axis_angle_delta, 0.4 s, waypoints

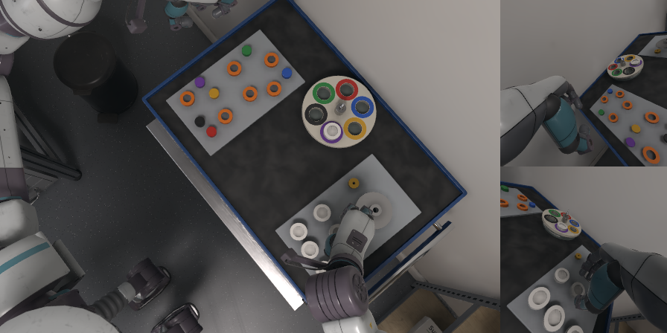R 651 -138 66, 1 0 -100, 97 22 1, 45, tips 21 25 153, 34 91 155, 9 91 155. L 697 390 194, 1 0 -100, -94 35 -1, 24, tips 24 -27 133, 25 -89 135, 8 -54 93. Base. Camera 486 -25 1042, 10 13 -99, 77 -63 0

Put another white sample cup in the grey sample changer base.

right position: 0.1 -0.3 -3.0; rotation: -0.27 0.83 0.49 0.6; gripper: 4.6; thumb: 0.0 0.0 0.0; index: 0.0 0.0 0.0; middle: 0.0 0.0 0.0
left position: 0.0 0.1 -0.1; rotation: 0.50 0.85 0.17 0.1; gripper: 2.3; thumb: 0.0 0.0 0.0; index: 0.0 0.0 0.0; middle: 0.0 0.0 0.0
base: 0.0 0.0 0.0
